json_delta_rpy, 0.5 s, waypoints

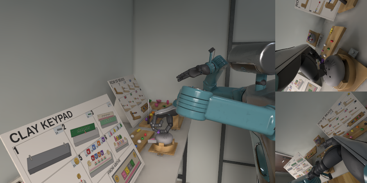R 478 -127 313, 30 95 -12, 86 -32 -39, 96, tips 15 -12 123, 21 106 124, 4 106 125. L 595 75 66, 19 43 -88, -98 15 -13, 0, tips 17 -36 106, 19 -56 108, 6 -44 65. Camera 451 915 408, 27 -95 -18, -96 -27 0

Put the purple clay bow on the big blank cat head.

{"right": {"position": {"x": -0.1, "y": 0.1, "z": 0.0}, "rotation": {"roll": 0.0, "pitch": -0.1, "yaw": 0.0}}, "left": {"position": {"x": -0.2, "y": 0.0, "z": 0.2}, "grip": 0.06, "thumb": {"thumb_x": -0.1, "thumb_y": 4.1, "thumb_z": 0.1}, "index": {"index_x": -1.1, "index_y": -5.2, "index_z": -0.3}, "middle": {"middle_x": -0.1, "middle_y": 0.0, "middle_z": 0.3}}}
